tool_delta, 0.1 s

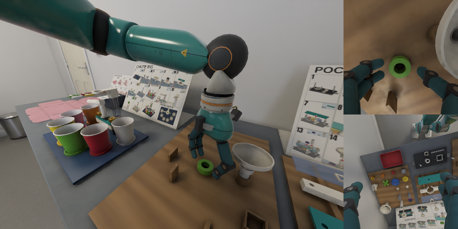R 358 -99 -207, 0 100 0, -70 0 72, 126, tips 0 -75 146, 12 74 147, -12 74 147. L 88 228 218, 0 100 0, 40 0 -92, 55, tips 0 36 145, 12 -36 147, -12 -36 146. Base. Head 46 24. Camera 270, 0 41 91, 100 0 0

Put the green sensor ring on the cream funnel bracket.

R500500500i500500500m500500500 L500500509500500500501t500500500i500500500m500500500
